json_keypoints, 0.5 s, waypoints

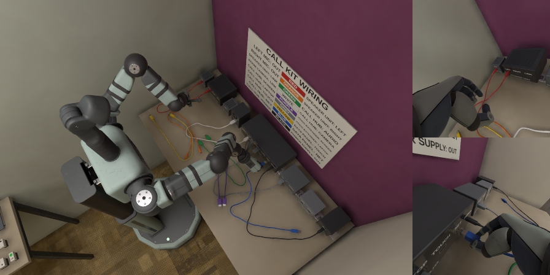R 600 -268 51, 50 -2 -87, -7 -100 -2, 3, tips 13 29 104, 13 50 105, 6 38 52, -8 36 47. L 481 188 204, 20 -7 -98, -34 -94 0, 10, tips 14 -23 91, 15 -55 92, 6 -37 62, -9 -34 55. Base. Camera 210 -557 1411, 17 39 -91, 82 -56 -9
{"right": {"points": [539.7, -266.1, 155.1, 600.7, -257.2, 51.5, 599.1, -279.6, 51.1], "thumb": [13.2, 29.0, 104.1], "index": [13.1, 50.2, 105.3], "middle": [5.7, 38.1, 52.2], "ring": [-8.2, 36.1, 46.9]}, "left": {"points": [457.8, 196.7, 321.3, 476.2, 174.1, 203.9, 486.6, 202.5, 204.0], "thumb": [14.1, -23.3, 90.6], "index": [14.7, -55.4, 91.9], "middle": [5.5, -36.9, 62.2], "ring": [-8.8, -34.3, 54.9]}, "base": [0.0, 0.0, 0.000]}

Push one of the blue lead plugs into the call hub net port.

{"right": {"points": [554.2, -266.0, 155.2, 615.1, -258.6, 51.5, 613.6, -278.5, 51.1], "thumb": [15.9, 54.3, 92.4], "index": [18.9, 23.5, 91.4], "ring": [-8.1, 35.2, 47.7]}, "left": {"points": [457.0, 196.4, 321.1, 475.4, 174.0, 203.7, 485.6, 202.0, 203.7], "thumb": [14.2, -23.4, 90.6], "index": [14.7, -55.5, 91.9], "middle": [5.5, -37.0, 61.4], "ring": [-8.8, -34.3, 55.0]}, "base": [0.0, 0.0, -0.001]}
